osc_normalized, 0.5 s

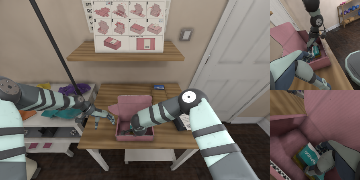R 479 -5 813, 0 1 -100, 100 0 0, 54, tips 13 6 104, 17 73 106, 3 73 106, -11 72 102. L 443 175 907, -32 -11 -94, -33 95 0, 81, tips 13 11 103, 17 -89 104, 3 -89 105, -11 -90 102. Base. Head 0 42. Camera 139 2 1458, 74 0 -67, 0 -100 0

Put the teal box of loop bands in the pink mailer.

[0.000, 0.000, 0.000, 0.000, 0.000, 0.000, -0.79, -0.001, -0.071, 0.000, 0.000, 0.068, 0.000, 0.000, 0.056, 0.000, 0.000, 0.055, 0.000, 0.000, 0.000, 0.000, 0.000, 0.000, 0.000, -1.00, 0.000, 0.000, 0.000, 0.000, 0.000, 0.000, 0.000, 0.000, 0.000, 0.000, 0.000, 0.000, 0.000, 0.000, 0.000, 0.000, 0.000]
